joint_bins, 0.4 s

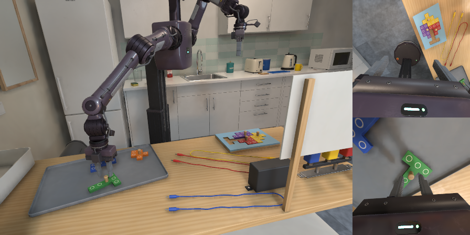R joints 20 84 -148 55 40 21 14, -49 -719 58, -1 -1 -100, 99 17 -1, 36. L joints 156 -5 -135 98 -28 58 -160, 435 -40 478, 0 0 -100, 0 -100 0, 110. Torso joints 876. Base. Camera 465 -1263 538, -31 89 -35, 95 31 -5

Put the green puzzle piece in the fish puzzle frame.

89 113 158 109 133 124 140 83 129 129 128 128 128 128 128 255 127 128 128 128
